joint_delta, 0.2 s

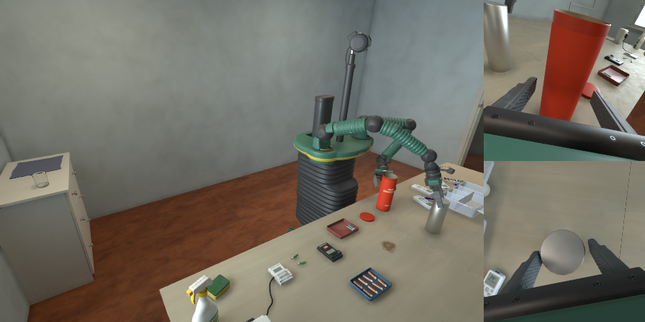R joints -8 62 24 64 -34 34 19, 694 35 193, 39 14 -91, 35 -94 0, 82. L joints 58 87 25 137 112 48 -51, 388 50 130, 62 -72 -31, -76 -65 0, 95. Torso joints 704. Base. Camera 1155 -1490 981, -78 48 -41, 53 85 -2

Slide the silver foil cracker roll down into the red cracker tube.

R500497498506498493503500 L455524538471559501480497 B500500500
